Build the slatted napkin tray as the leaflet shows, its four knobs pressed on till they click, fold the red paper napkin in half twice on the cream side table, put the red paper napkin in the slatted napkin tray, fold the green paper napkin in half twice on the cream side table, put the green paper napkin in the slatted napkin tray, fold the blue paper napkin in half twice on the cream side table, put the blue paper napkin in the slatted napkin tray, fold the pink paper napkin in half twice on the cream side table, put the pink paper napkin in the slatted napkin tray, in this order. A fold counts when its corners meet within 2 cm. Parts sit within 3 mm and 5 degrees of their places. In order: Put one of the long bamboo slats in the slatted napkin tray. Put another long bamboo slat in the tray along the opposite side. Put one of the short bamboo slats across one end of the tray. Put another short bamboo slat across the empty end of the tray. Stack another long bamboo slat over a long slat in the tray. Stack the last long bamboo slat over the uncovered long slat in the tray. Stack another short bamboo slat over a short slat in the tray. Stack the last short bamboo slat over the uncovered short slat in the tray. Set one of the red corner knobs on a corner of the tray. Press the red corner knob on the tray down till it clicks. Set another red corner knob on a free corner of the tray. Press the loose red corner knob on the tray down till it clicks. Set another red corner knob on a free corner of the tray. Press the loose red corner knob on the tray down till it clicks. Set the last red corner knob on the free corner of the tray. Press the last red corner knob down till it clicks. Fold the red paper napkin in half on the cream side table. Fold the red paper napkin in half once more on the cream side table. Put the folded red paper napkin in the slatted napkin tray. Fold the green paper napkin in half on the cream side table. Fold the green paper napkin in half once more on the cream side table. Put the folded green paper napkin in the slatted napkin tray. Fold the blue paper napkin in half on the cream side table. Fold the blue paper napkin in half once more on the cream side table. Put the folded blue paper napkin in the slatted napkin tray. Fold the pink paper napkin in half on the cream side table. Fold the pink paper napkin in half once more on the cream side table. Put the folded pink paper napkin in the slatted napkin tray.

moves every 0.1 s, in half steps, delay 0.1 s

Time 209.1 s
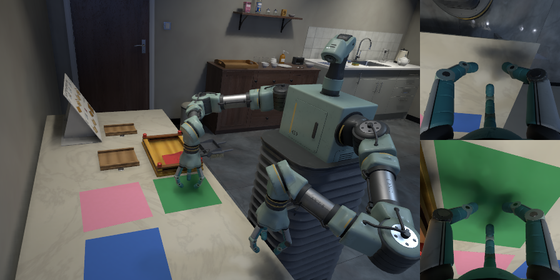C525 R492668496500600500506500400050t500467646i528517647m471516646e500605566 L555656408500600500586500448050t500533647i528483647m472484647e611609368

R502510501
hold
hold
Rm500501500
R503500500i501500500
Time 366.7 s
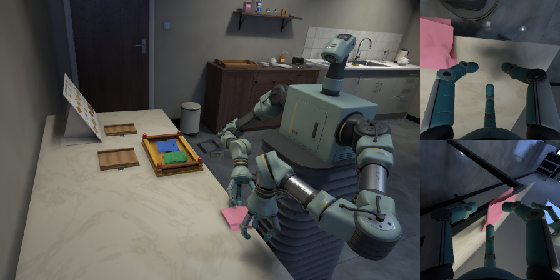C525 R545670472502560420502420440052t500466646i529517646m470517646e537650586 L550656421500600500586500448049t500533647i528484647m472483647e598603371

R517498467i496498500m504498500
R511498481t500504500 L502498501
R508496493t500504500i496498500m504498500
Rt500504500i496498500m504498500
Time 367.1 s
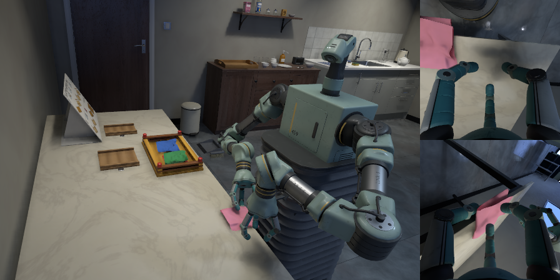C525 R547671466502560420502420440043t500471646i525514646m474515646e538653580 L550656420500600500586500448049t500533647i528484647m472483647e598603371

R506496499t500504500m504498500
R506496499t500504500i496498500m504498500
R507496498t500504500i496498500m504498500
Rt500504500i496498500m504498500
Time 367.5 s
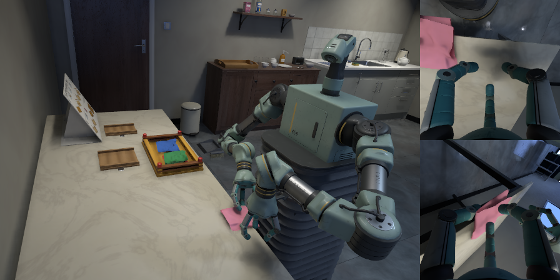C525 R548670466502560420502420440034t500475646i521512646m478513646e538654580 L550656420500600500586500448049t500533647i528484647m472483647e598604371

Rt500504500i496498500m504498500
R502496504t500504500i496498500m504498500
Rt500504500i496498500m504498500
R501496506t500504500i496497500m504497500
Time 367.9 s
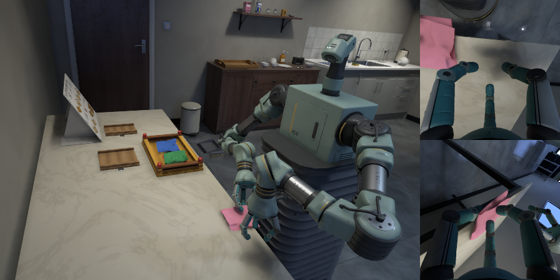C525 R548670466502560420502420440022t500481646i516510646m483510646e538654580 L550656420500600500586500448049t500533647i528484647m472483647e598604371

R499496504t500504500i496497500m504497500
R498496506t500504500i496497500m504497500
Rt500504500i496498500m504498500
R498496506t500504500i496498500m504498500
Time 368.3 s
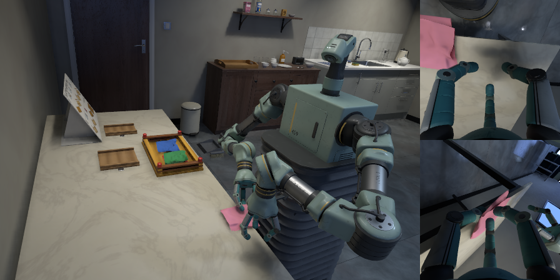C525 R548670466502560420502420440013t500485646i512507646m487507647e538653580 L550656420500600500586500448049t500533647i528484647m472483647e598604371

Rt500504500i496498500m504498500
R499496504t500504500i496497500m504497500
Rt500504500i496497500m504497500
Rt500504500i495497500m505497500
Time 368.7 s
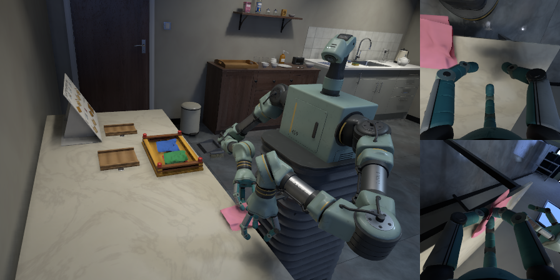C525 R548670467502560420502420440004t500490647i508505647m491505647e537653581 L550656420500600500586500448049t500533647i528484647m472483647e598604371

Rt500505500i495497500m505497500
Rt500506499i494496499m506496499
Rt500502498i493495498m507495498
Rt500508496i491494495m508495495
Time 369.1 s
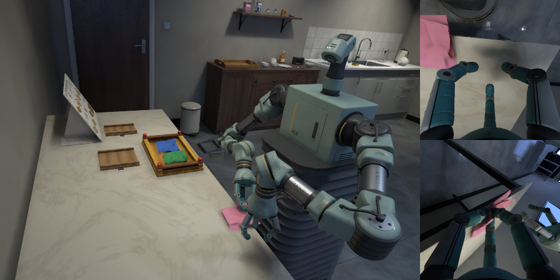C525 R548669467502560420502420440002t500490649i507504649m493504649e537653581 L550656420500600500586500448049t500533647i528484647m472483647e598604371

Rt500511495i488493493m511493493
hold
hold
hold
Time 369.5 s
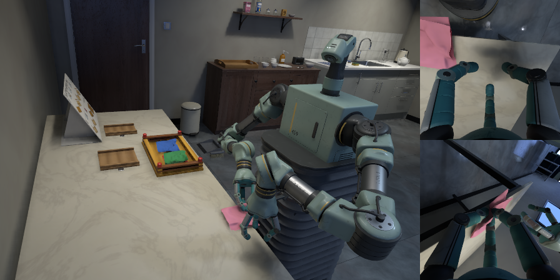C525 R548669467502560420502420440000t500490648i506505649m494505649e537653581 L550656420500600500586500448049t500533647i528484647m472483647e598604371

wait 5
R493476502500494500500
R483452503500490500500
R468424503500484500500
R458412503500484500500
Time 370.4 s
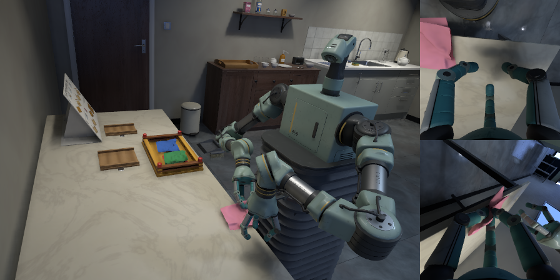C525 R545664467506560420504420440000t500490648i506505649m494505649e531648580 L550656420500600500586500448049t500533647i528484647m472483647e598604371

R440402510503490500500e417416498
R424400519503498500500e426408510
R407400528504506501500e435402524
R396404540504512501500e447398541
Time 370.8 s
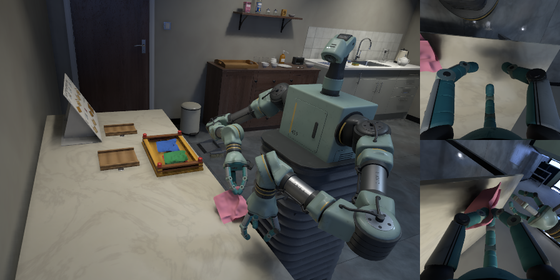C525 R534648469508562422506421439000t500490648i506505649m494505649e518633582 L550656420500600500586500448049t500533647i528484647m472483647e598604371

R389416560504514501500
R391432581506512499500
R397456606507508500500
R404474623507504500500
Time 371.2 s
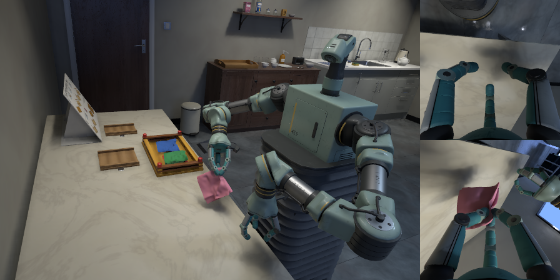C525 R516637481503564423502423436000t500490648i506505649m494505649e515617594 L550656420500600500586500448049t500533647i528484647m472483647e598604371

R409488637509502502500
R413494642507500500500
R416496644507500500500
R417498643507500500500
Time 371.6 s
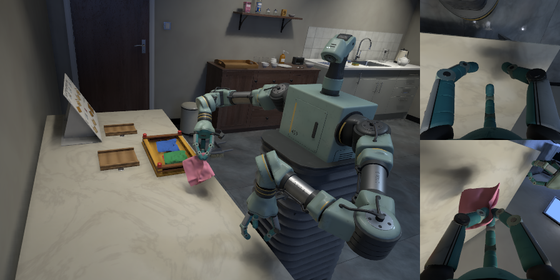C525 R499635507502568427501427432000t500490648i506505649m494505649e524604613 L550656421500600500586500448049t500533647i528484647m472483647e599604371

R417498643509500502500
R417498640509500502500
R417498640509500502500
R418498641509500502500
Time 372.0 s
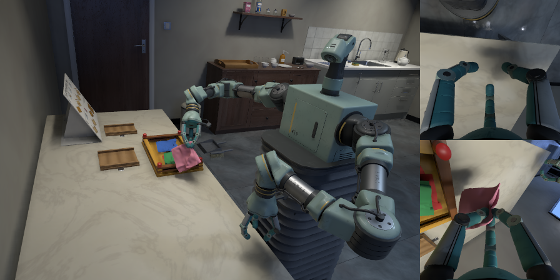C525 R486636528502571429502429429000t500490648i506505649m494505649e532596622 L550656421500600500586500448049t500533647i528484647m472483647e598604371

R417498643510500500500
R418500641510500500500
R424506633510500500500
R434518620512500501500
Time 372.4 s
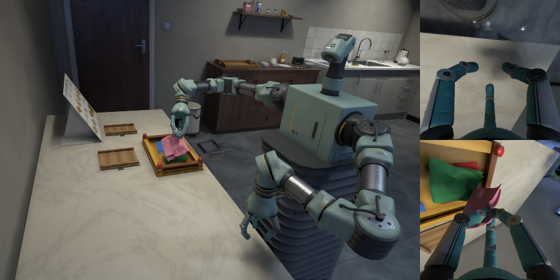C525 R472636551502574433502433426000t500490648i506505649m494505649e534593624 L550656421500600500586499448049t500533647i528484647m472483647e598604371

R451536600513500502500
R463552584516500502500
R476560569517500500500
R485558564517500500500
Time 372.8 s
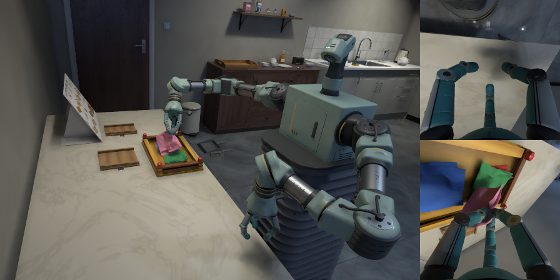C525 R465644567502579439502439421000t500490648i506505649m494505649e532596622 L550656421500600500586499448049t500533647i528484647m472483647e599604371

R494550558517500500500
R500544557519500501500
R504540555519500501500
R505540554519500501500
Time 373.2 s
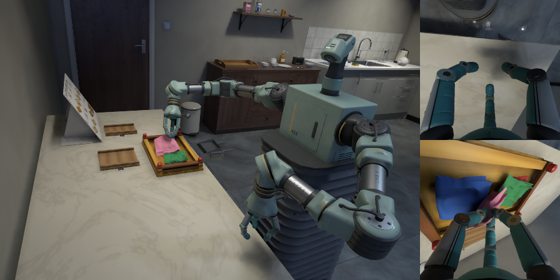C525 R464652577502585447502447415000t500490648i506505649m494505649e532597622 L550656421501600500586499448049t500533647i528484647m472483647e599604371

R506536552516500502500
R507532545514500501500
R505520531
hold
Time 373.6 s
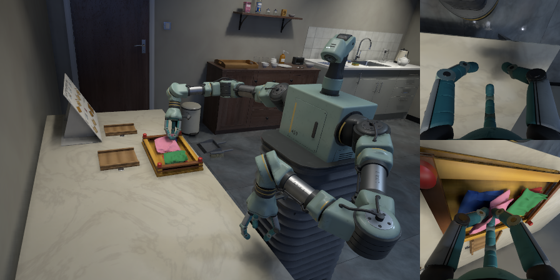C525 R464658585502589454503454411000t500490648i506505649m494505649e533597622 L550656421500600500586499448049t500533647i528484647m472483647e599604371

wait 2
R503496500
hold
Rt500509496i491493494m508494494
R503492500t500501497i499498496m500498496
R503490500t500493498i508503497m491503498
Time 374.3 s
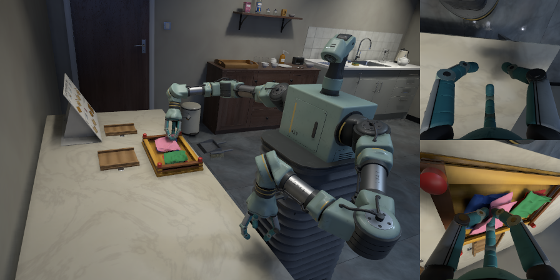C525 R464659586502589455502454411001t500490648i506505648m494505648e533597622 L550656421501600500586499448049t500533647i528484647m472483647e599604371

R503486500t500490499i511505498m488505499
R505486506t500490500i511506500m489506500
R512486521t500495500m494504500
R518478533i503501500
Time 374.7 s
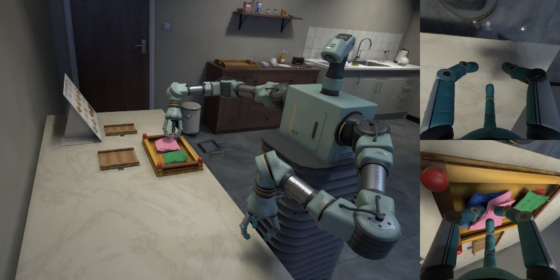C525 R464657587501589455502455411024t500480647i517510647m483510646e533596623 L550656421501600500586499448049t500533647i528484647m472483647e599604371

R520466540
R518450533
R513440522
R523428509506500499500t500491500i508505500m492504500
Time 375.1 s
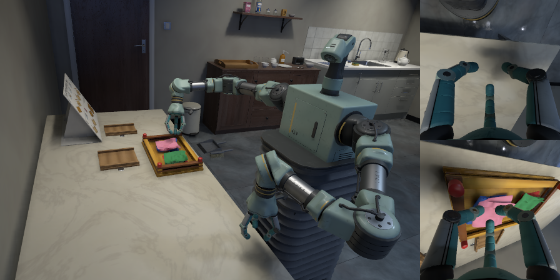C525 R467650593501589455502455411025t500480646i517510646m482510646e536592626 L550656421500600500586499448049t500533647i528484647m472483647e599604371

R546416499513500500500t500487500i511507500m489506500
R578412493523500502500
R604416487530500503500
R610430486532500501500
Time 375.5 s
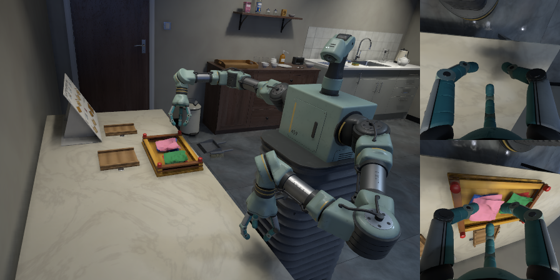C525 R476638592501593464503464407048t500467646i527516646m472516646e545580631 L550656421501600500586499448049t500533647i528484647m472483647e599604371

R594448487527500500500
R563466492518500499500
R534482495
hold
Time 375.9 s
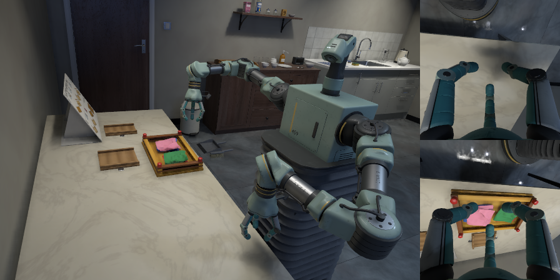C525 R489631591500597477502477403050t500467646i528517646m472516646e553571634 L550656421500600500586499448049t500533647i528484647m472483647e598604371

hold
hold
hold
hold
hold
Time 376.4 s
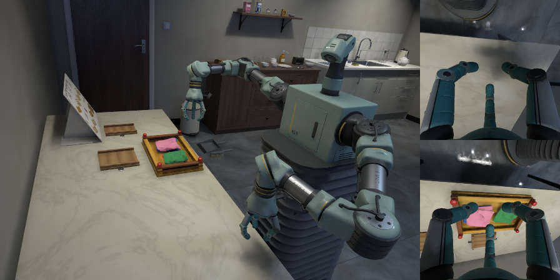C525 R489631591501597477502477403050t500467646i528517646m472516646e553571634 L550656421500600500586499448049t500533647i528484647m472483647e598604371

hold
R502498497
hold
hold
R504496498
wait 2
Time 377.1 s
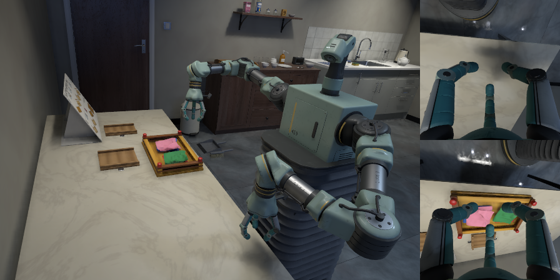C525 R489631591501597477502477403050t500467646i528517646m472516646e553571634 L550656421501600500586499448049t500533647i528484647m472483647e598604371

hold
hold
hold
hold
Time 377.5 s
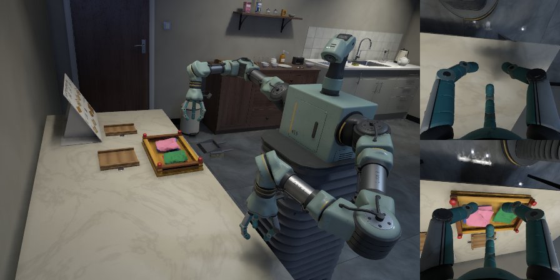C525 R489631591501597477502477403050t500467646i528517646m472516646e553571634 L550656421501600500586499448049t500533647i528484647m472483647e598604371

hold
hold
hold
hold
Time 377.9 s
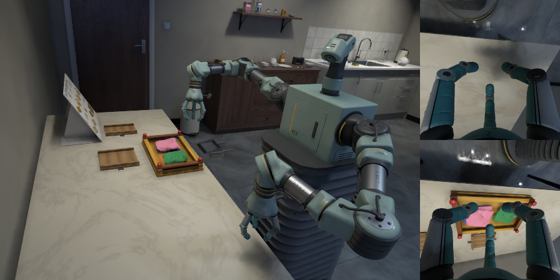C525 R489631591501597477502477403050t500467646i528517646m472516646e553571634 L550656421501600500586499448049t500533647i528484647m472483647e598604371

done
